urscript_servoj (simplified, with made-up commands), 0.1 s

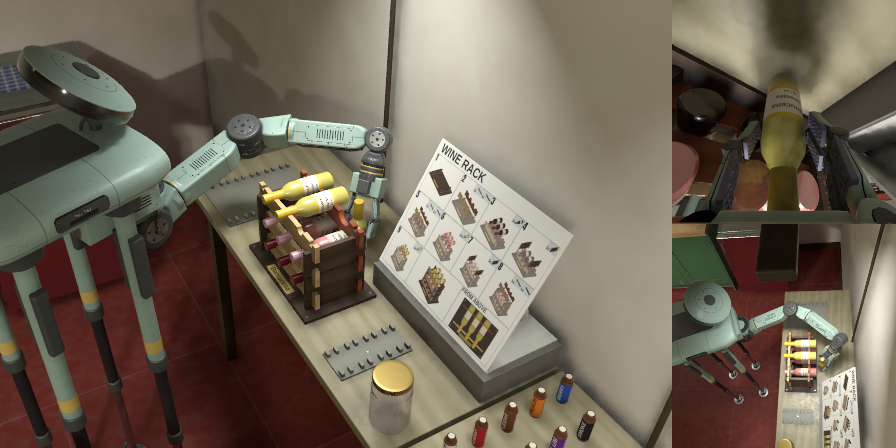R joints -2 109 97 65 41 97 -80, 648 -362 103, -48 -13 -87, 26 -96 1, 60. Torso joints 607. Base. Camera -532 -1263 1238, 61 51 -60, 65 -76 1
servoj([-0.0266, 1.8952, 1.6963, 1.1316, 0.7111, 1.6980, -1.3942])
rq_move(128)
set_torso([0.607])
set_base([0.000, 0.000, 0.0000])

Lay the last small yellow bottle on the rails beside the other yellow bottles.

servoj([-0.0289, 1.8924, 1.6976, 1.1381, 0.7132, 1.6915, -1.3947])
